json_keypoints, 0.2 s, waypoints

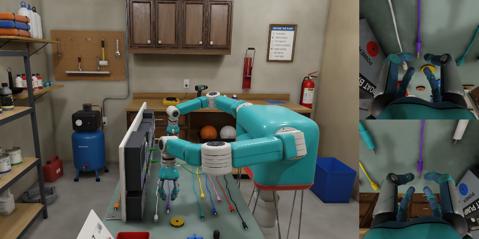R 457 -517 65, 0 -20 -98, 71 -69 14, 31, tips 0 -22 123, 23 0 123, 0 22 123, -22 0 123. L 485 190 64, 0 19 -98, -71 -69 -13, 32, tips 0 23 123, 23 0 123, 0 -23 123, -22 0 123. Base. Camera 488 1165 626, -4 -97 -24, -100 4 2
{"right": {"points": [457.0, -492.7, 182.5, 438.5, -499.7, 61.4, 474.9, -534.9, 68.7], "thumb": [0.0, -22.4, 123.1], "index": [22.8, 0.0, 123.0], "middle": [0.0, 22.1, 123.1], "ring": [-22.1, 0.0, 123.0]}, "left": {"points": [484.9, 167.7, 182.2, 466.6, 172.7, 60.9, 503.5, 208.2, 67.8], "thumb": [0.0, 22.5, 123.2], "index": [22.8, 0.0, 122.8], "middle": [0.0, -22.5, 123.0], "ring": [-22.3, 0.0, 123.4]}, "base": [0.0, 0.0, 0.000]}

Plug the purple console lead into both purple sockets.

{"right": {"points": [456.5, -494.2, 181.0, 437.9, -501.1, 59.9, 474.4, -536.5, 67.3], "thumb": [0.0, -23.2, 123.0], "index": [22.5, 0.0, 122.9], "middle": [0.0, 22.0, 123.2], "ring": [-22.0, 0.0, 123.1]}, "left": {"points": [485.3, 168.3, 180.7, 466.9, 173.1, 59.4, 503.5, 209.1, 66.3], "thumb": [0.0, 22.4, 123.2], "index": [22.6, 0.0, 122.8], "middle": [0.0, -23.7, 123.2], "ring": [-22.7, 0.0, 123.2]}, "base": [0.1, 0.0, -0.001]}
